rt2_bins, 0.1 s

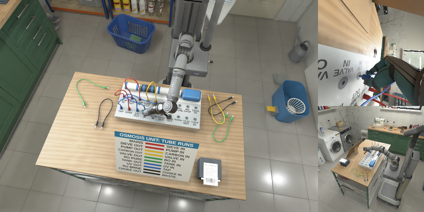R 560 -202 75, -52 -37 -77, 57 -82 1, 2, tips 11 28 105, 14 49 106, 5 38 52. Base. Camera 1078 -64 1191, -45 -5 -89, -14 99 2

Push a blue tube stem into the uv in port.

0 128 128 127 128 128 128 255 128 129 128 129 126 127 128 128 128 128 128 128
